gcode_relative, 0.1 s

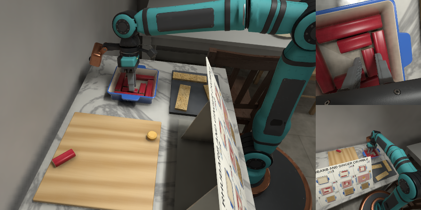R 621 9 37, -13 25 -96, -5 97 25, 27. Base. Camera 466 681 606, 5 -72 -69, -99 -15 7

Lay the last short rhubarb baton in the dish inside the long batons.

G91 G1 X2.0 Y5.5 Z12.7 A-0.3 B0.2 C-2.1 S26.7
